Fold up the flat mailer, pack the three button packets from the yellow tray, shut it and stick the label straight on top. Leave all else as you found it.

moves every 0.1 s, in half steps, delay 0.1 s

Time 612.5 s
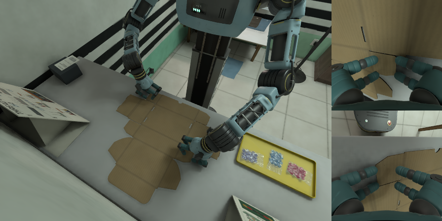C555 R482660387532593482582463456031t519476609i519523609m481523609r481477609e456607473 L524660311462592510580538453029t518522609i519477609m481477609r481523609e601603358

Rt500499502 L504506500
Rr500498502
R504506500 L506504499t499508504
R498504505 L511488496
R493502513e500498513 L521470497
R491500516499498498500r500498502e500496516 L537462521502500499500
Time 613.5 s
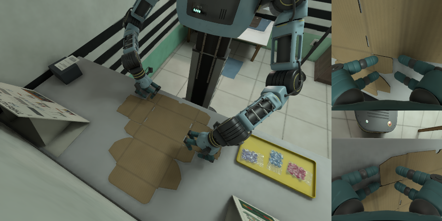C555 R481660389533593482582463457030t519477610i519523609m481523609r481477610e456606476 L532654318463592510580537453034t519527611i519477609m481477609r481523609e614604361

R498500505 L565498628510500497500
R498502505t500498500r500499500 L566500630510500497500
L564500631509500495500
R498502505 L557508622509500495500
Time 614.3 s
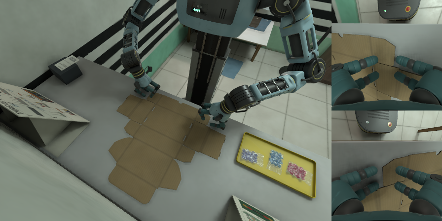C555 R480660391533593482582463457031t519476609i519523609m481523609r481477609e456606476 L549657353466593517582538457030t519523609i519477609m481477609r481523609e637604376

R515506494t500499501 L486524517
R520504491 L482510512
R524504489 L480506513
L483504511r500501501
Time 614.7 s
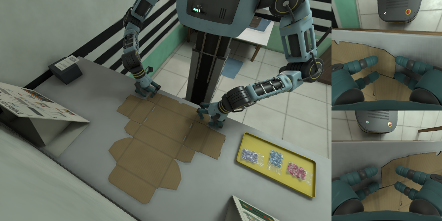C555 R481660390533593483582463457030t519477608i519523609m481523609r481477608e456607476 L548661355467593517582537457029t519522608i519477609m481477609r481523608e636605376

R513502495t500499502 L489502508r500501502
R510492497r500500502 L492492507t500501502
R510480497 L492480507
R513470495 L490468507
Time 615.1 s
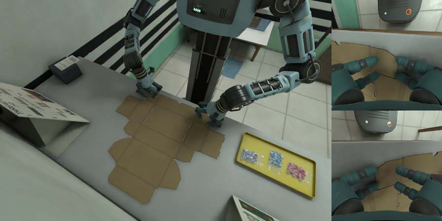C555 R483660389532593483582463457033t519475610i519523609m481523609r481475610e457607475 L546660356467593517582537457031t519524609i519477609m481477609r481525609e634606376

R515462494t500503498i500497498m500497498r500504498 L488460507t499500500i500501500m500501500r500499500
R519458494t500505497i500495498m500495498r500507497 L485458510t500496497i500505498m500505498r500494497
R525458491 L480458513t500495497r500493496
R534458486 L471458518
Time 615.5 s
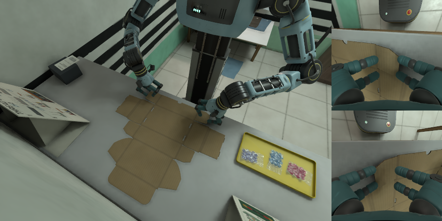C555 R484655389532593483582463457031t519474610i519521608m481521608r481474610e456607474 L545655356467593517582537457032t518526611i519478609m481478609r481526611e634605375

R542460482r500505498 L461458524
R553464476r500504499 L452462529r500496499
R562470471t500504500r500505499 L443470533502500504500t500497500r500495500
R567480468499500494500t500503500i500499499m500499499 L438480536504500507500
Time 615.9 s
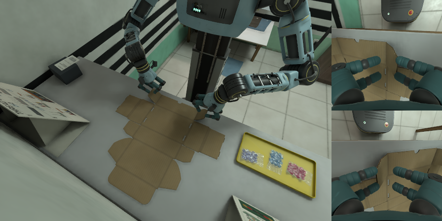C555 R488648386532593483582464457025t519477607i519519607m481519607r481478607e456607470 L541648358467593517582537457025t519523607i519482607m481482607r481523607e631606373

R570494466497500490500i500501500m500501500r500502500 L434492538506500511500i500499500m500499500r500498500
R567508468491500484500t500499501r500499501 L436508537509500516500t500501501i500498501m500498501r500500501
R563522470488500477500t500497501i500502501m500502501 L441522534511500521500i500497501m500497501r500502501
R555536475483500473500i500502501m500502501r500497501 L448538530513500527500t500503502
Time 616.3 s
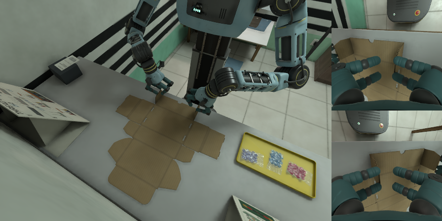C555 R498645381535592482581460457021t519482607i519519607m481519607r481482607e460611464 L531645363464591519581541458022t519519607i519481607m481481607r481519607e623609373

R547550477484500470500t500496502i500502501m500502501r500497502 L455550527514500531500r500503502
R540554481484500470500t500499501i500498501m500498501r500499501 L461554521514498531500t500501501i500502501m500502501r500501502e502518545
R533552485486502474500t500498501i500503501m500503501r500497501 L471552518513498527500t500502501i500498501m500498501r500503502
R521540493t500498501r500497501 L482540512t500503501
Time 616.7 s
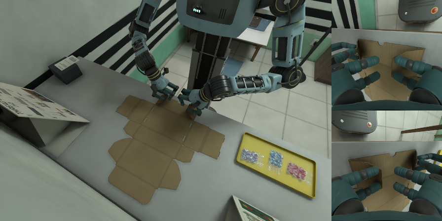C555 R506653377550583475574444462025t519479608i519520608m481520608r481479608e465614466 L523653368450583527573556462025t519521609i519480608m481480609r481521608e622613379

R511520499t500497501r500498501e516508509 L490520507r500503501
R503492501498500501500t500498501 L499492503498500501500i500498500m500498500r500502500
R496466505501500506500 L506466499497500495500r500501500
R489436504505500513500 L512436493493500488500
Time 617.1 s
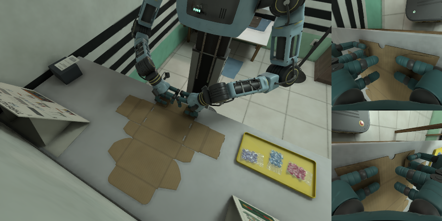C555 R508656376554580472570439463030t519477609i519523609m481523609r481477609e467615467 L521656369446579528570561463030t519523609i519478609m481478609r481523609e622614381

R477416503510500518500 L518416483490500482500
R453416494511500521500 L523416458489500479500
R429430482512500523500 L525430429488500477500
R407454467511500521500t500501499 L525454404489500479500t500499500
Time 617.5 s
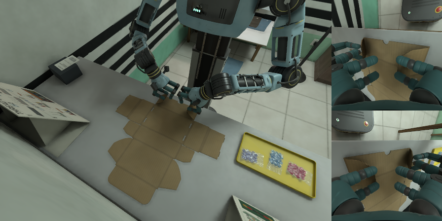C555 R505646376547584475575446461031t519476609i519523609m481523609r481477609e464613464 L523645367452584525574554461031t519524609i519477609m481477609r481523609e621612376

R395474457510500518500 L526474388492500481500
R391488455509500516500t500501500 L524488385491500484500
R395494457508500514500 L523494387492500486500
R409496463507500512500 L520496403494500489500
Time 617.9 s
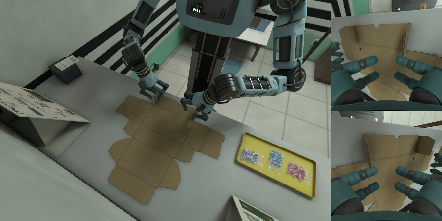C555 R488640370538591480580458458030t519477609i519523609m481523609r481477609e457608453 L528640348462590520580543458030t519523609i519477609m481477609r481523609e617607365

R427496471 L517498422495500491500
R454496482501500506500 L510498451
R475498491500500504500 L507498476
hold
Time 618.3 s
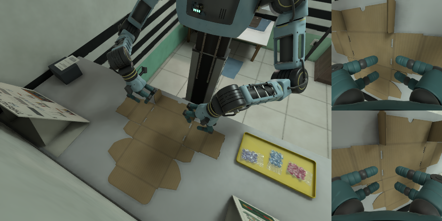C555 R477640365534592483582462457030t519477609i519523609m481523609r481477609e455605450 L530640337466592519582539457030t519523609i519477609m481477609r481523609e615604362

hold
hold
hold
hold
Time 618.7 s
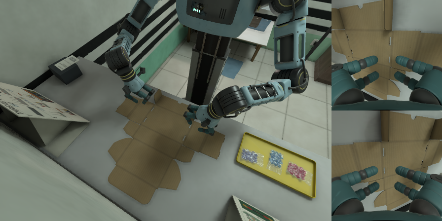C555 R476640365533593483582463457030t519477609i519523609m481523609r481477609e454605449 L530640336466592518582538457030t519523609i519477609m481477609r481523609e615604361

hold
R503498501 L499500503
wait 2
R489508488 L497508486
R475518475 L495518466
R454532457 L492532439
R438544440 L489544417
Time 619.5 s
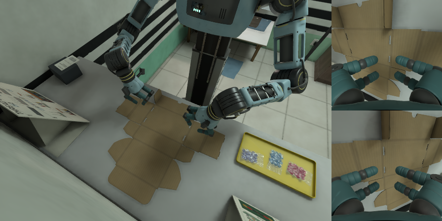C555 R475641363533593483582463457030t519477609i519523609m481523609r481477609e454605448 L530641334466592518582538457030t519523609i519477609m481477609r481523609e614604361

R425552429 L487552400
R420556425 L487556396497498499500
R429562432498498501500 L489560404
R443564445 L489564422
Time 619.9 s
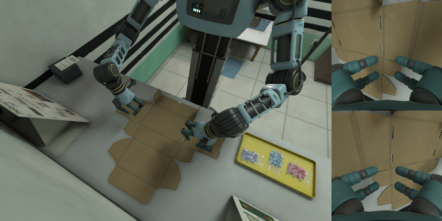C555 R464648353534593483582462457030t519477609i519523609m481523609r481477609e455602438 L528648320466592519582539457030t519523609i519477609m481477609r481523609e607602357

R465564465 L493564449
R483558482 L494560476
R501542490 L491542496
R514524492 L486524508
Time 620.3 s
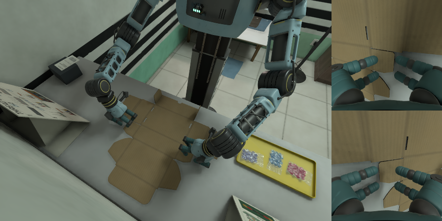C555 R457658345534592483582462458030t519477609i519523609m481523609r481477609e458599429 L526658310466592518582538458030t519523609i519477609m481477609r481523609e598600355

R520510491 L481510511
R522506490 L480506513
R519504492r500499501 L482506510
R513502495t500499501 L488502507t500502501
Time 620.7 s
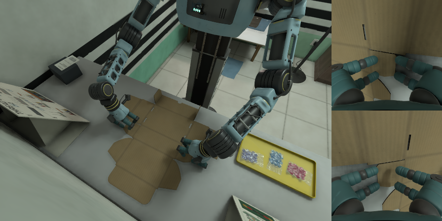C555 R459660344533593483583463458029t519478608i519523609m481523609r481478608e460599427 L524661311467593517582537457029t519522608i519477609m481477609r481523608e596600355

R511492496 L488494507
R511480496 L489482508
R513470495 L489470508t500499501
R517462493r500503500 L487462509
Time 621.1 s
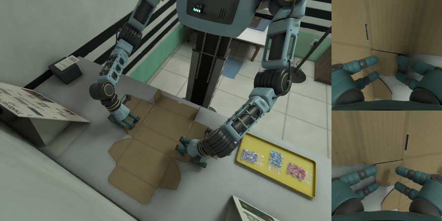C555 R460659344533593483583463458033t519474610i519523609m481523609r481474610e459599427 L523659311467593517583537458033t519526610i519477609m481477609r481526610e596600355

R522456495t500504499 L483456514t500497499r500496499
R527456492r500505498 L477456517t499496499
R536456487t500505498 L469456522t499495498r500495498
R544458481t500506498r500506498 L459458525t499494498r500494498
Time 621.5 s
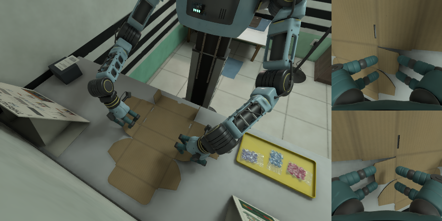C555 R461654343532593483583463458033t519474611i519523609m481523609r481474611e459598428 L522654312467593517583537457034t519526611i519477609m481477609r481526611e596599355

R555464475t500506498r500506498 L448462530t500494498
R563472470 L439472535r500495499
R568484470499500494500r500503500 L435484535505500504500
R570496469497500490500t500500501r500501501 L433496536507500510500
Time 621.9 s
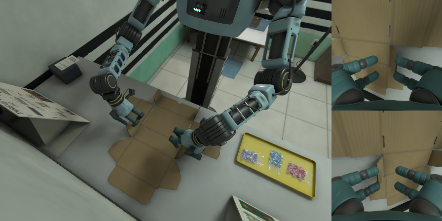C555 R467646340533593483583463458027t519480607i519523609m481523609r481480607e460597425 L516646315467593516582537457028t518521607i519477609m481477609r481520608e593598354

R566510471491500484500t500498502r500499502 L435510535510498518500t500501502r500501502
R563522473489500479500t500497502r500497502 L441522534511498524500t500503502r500503502
R555538475486502474500t500495503r500496503 L448538530513498527500t500504503r500504503
R548550479486502469500t500494503r500495503 L455550527516500530500t501506503r500505503
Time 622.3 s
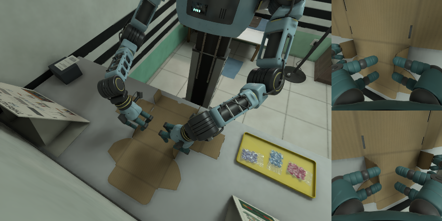C555 R478647334540590480580455460025t519482607i519523609m481523609r481482607e465598421 L504647321460589521579545459025t518518607i519477609m481477609r481518607e587599356

R541556482484502470500r500495503 L462554523516500530500t501505502
R532552487486500474500 L471552518512500526500r500502500
R522538495t500499500 L483538514508500519500t500501500r500502500
R511520499t500500499r500498500 L491518509503500510500r500501499
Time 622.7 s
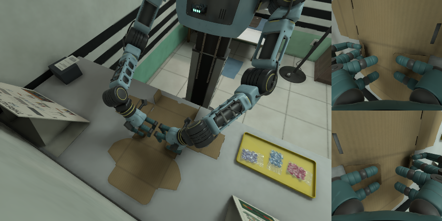C555 R484655331553581473572441463031t519476610i519523609m481523609r481477610e469600421 L498655324447580528572559463031t519524610i519477609m481477609r481523610e584601360

R504492503500500500500 L500490504498500501500
R498468505503500505500 L505468502496500493500
R491436509507500512500 L514438497493500488500
R485414519508500519500 L524416498490500482500
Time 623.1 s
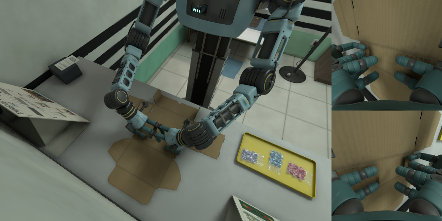C555 R485655331554580473571440464030t519477609i519523609m481523609r481476609e469600421 L498655324446580528571560463031t519524609i519477609m481477609r481523609e584602360

R479414545510500522500 L549414507489500479500
R477428574512500523500r500501499 L572428524489500479500
R475454600511500519500 L596454539491500480500t500499499
R476474615510500518500 L608476548492500481500
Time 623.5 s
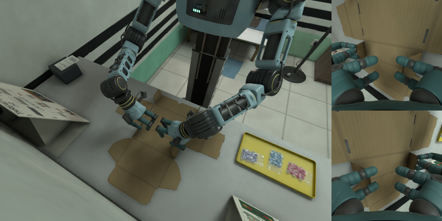C555 R482643336545586477577449461031t519476609i519523609m481523609r481475610e464601425 L504643324454586523576551461031t519524610i519477609m481477609r481523609e591601357

R477488622510500515500r500501500 L612490551493500483500
R478494619509498513500 L609496550494500485500
R480498602508498511500 L595498544495502487500
R485500581507498508500 L576498536497502490500
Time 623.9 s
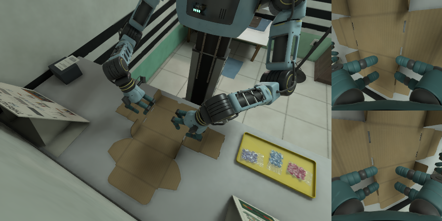C555 R478640353537591480581458458031t519476609i519523609m481523609r481477609e458604439 L520640331462591519581542459030t519523609i519477609m481477609r481523609e606604360

R490500553 L549500523
R494500531 L527500512500500496500
hold
hold
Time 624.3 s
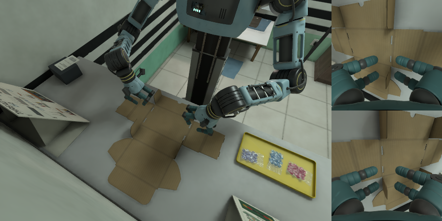C555 R476640363533593483583462458031t519476609i519523609m481523609r481477609e455605447 L529640336466592517582539458030t519523609i519477609m481477609r481523609e614604362

hold
hold
R487506509 L516506496
R469514519 L534514486
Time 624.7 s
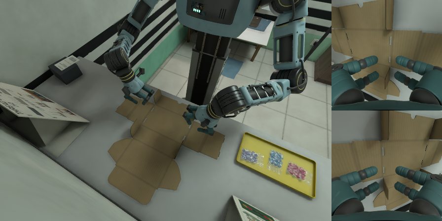C555 R475640364534593483583462458031t519476609i519523609m481523609r481477609e455605448 L530640336466593517583538458030t519523609i519477609m481477609r481523609e615604362

R444524531 L558526473
R426532540 L576534463
R409540547 L592540455
R401544552 L600544450
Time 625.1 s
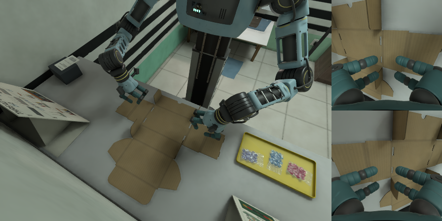C555 R467644368534593483582462458031t519476609i519523609m481523609r481477609e453604452 L538644331466592517582538458030t519523609i519477609m481477609r481523609e620604363

R401548552 L602548449
R406550549 L595552453
R430554538 L572556465
R453558526 L548558479
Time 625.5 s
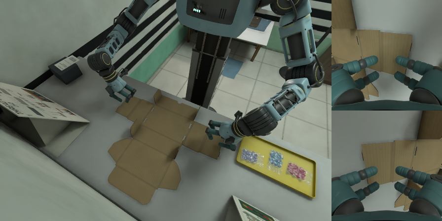C555 R452651375534592483582462458031t519476609i519523609m481523609r481477609e449602459 L553651324466592518582538458030t519523609i519477609m481477609r481523609e629601365

R476558515 L525556491
R490552507 L510552497
R499536503 L503538501
R506520499 L497522504
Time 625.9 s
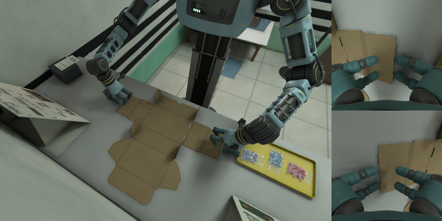C555 R448660378534593483582462458031t519476609i519523609m481523609r481477609e450603461 L557660322466592518582538458030t519523609i519477609m481477609r481523609e630601366

R510508497 L492510507t500501501
R517506493t500500501 L487508509r500501502
R520506491 L482506512t500502502r500502502
R520506491t500499502r500498502 L480506513t500502503r500502503
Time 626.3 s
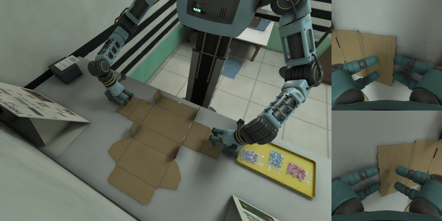C555 R449661377533593483583463458029t519478608i519523609m481523609r481478608e451603460 L556661322467593517583537458029t519522607i519477609m481477609r481522607e629602366

R515502494 L483504511
R513500495 L487502509t500502503r500502503
R511498496t500500502 L489500508r500502502
R510494497t500501502 L490496507t500500503
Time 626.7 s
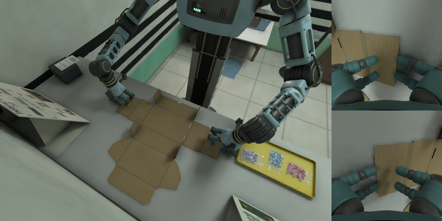C555 R450660377533593484583464458032t519475609i519523609m481523609r481477609e451603459 L556660322468593517583537458032t519525609i519477609m481477609r481523609e628602366

R510488497 L490490507
R510480497t500503501 L490482507t500498501
R510472497t500505500 L490476507r500499499
R510464497t500506498r500501499 L492466507t500495499
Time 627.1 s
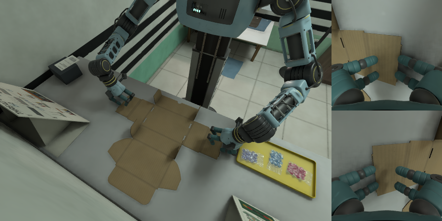C555 R450658376533593484583463458035t519472612i519523609m481523609r481475610e450603460 L555658323467593517583537458035t519528612i519477609m481477609r481524610e629602366

R512458498t500508497r500502499e502498499 L490458507t500493498
R514454497t500509496 L489452508t499492497
R518450495t500509496 L485448510t499491496
R519450492t500508496 L483450511t499491496
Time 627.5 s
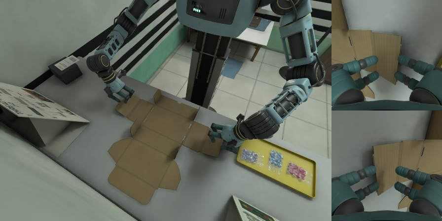C555 R451652376533593484583463458032t519475610i519523609m481523609r481477609e450602460 L554653323467593517583537458034t518527611i519477609m481477609r481523610e629601365

R517462493t500507497 L485462510t499492496
hold
Rt500503499
Rt500501500 Lt500498499
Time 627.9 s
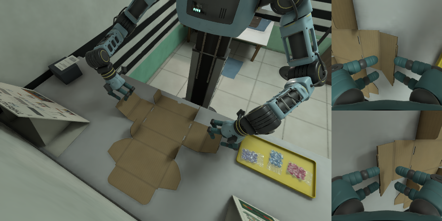C555 R453647375533593483583463458026t519481607i519523609m481523609r481477609e449602459 L552647324467593517583538458027t517519607i519477609m481477609r481523609e629600364

Lt501500500
Rt500499501
R503500501t500499501 L499498503t501501501
R492506507t500498501 L508504498t500501501e500506504
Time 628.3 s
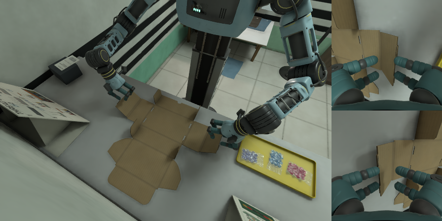C555 R453647375534593483583463458028t519479608i519523609m481523609r481477609e449602459 L552647324467593517583538458028t518521608i519477609m481477609r481523609e629600364

R482514512 L519510492t500501501
R471520518 L529516486t500501501
R467520518t500499500 L533518485t500502501
R475514516 L526514488
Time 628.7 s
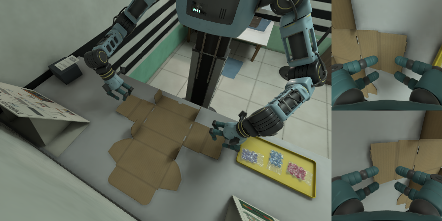C555 R450649376534593483583462458029t519478609i519523609m481523609r481477609e449602460 L555649323466592518582538458029t518522609i519477609m481477609r481523609e630600365

R485508510
L508502498
hold
hold
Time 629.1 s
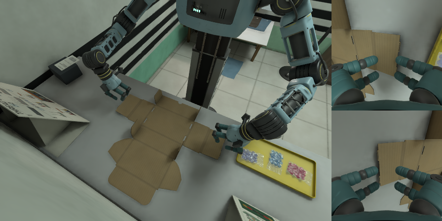C555 R447650378534593483583462458030t519477609i519523609m481523609r481477609e448601461 L557650321466592517582538458030t518523609i519477609m481477609r481523609e631600365

hold
R504514500 L503514501498502501500
R509528500 L504530498
R509542500 L504544498
R506548499 L502548499
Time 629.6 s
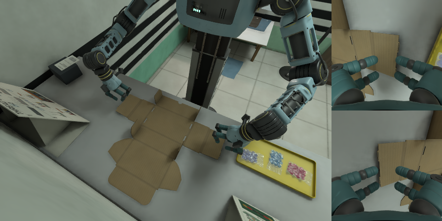C555 R448653378534593483583462458030t519477609i519523609m481523609r481477609e449602461 L558653321466592517582538457030t518523609i519477609m481477609r481523609e631600365

R504548500 L500548500
R503546501 L499544503
R504532503 L499532503
R504518500 L497518504
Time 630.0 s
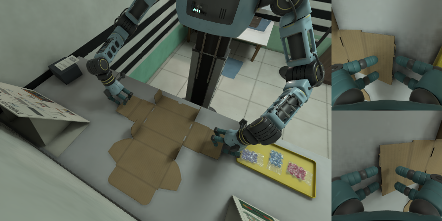C555 R448660377534593483583462458030t519477609i519523609m481523609r481477609e451604460 L558660321466592517582538457030t518523609i519477609m481477609r481523609e629602366

R512510498t500499501 L492508507
R517508493500502500500 L485508510
R520506491t500498502r500498502 L481506511
R520506491 L481506511r500502501
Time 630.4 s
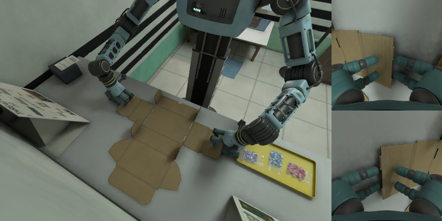C555 R449661377533593483583463458029t519478608i519523609m481523609r481479608e451604460 L557661321466593517582538457029t518522608i519477609m481477609r481522608e629602366

R517504493r500497502 L484504509t501502502
R511502496t500497503r500497503 L490500507r500502502
R508496498 L496494505t500503503r500502502
R504490500r500497503 L497488504t500503503
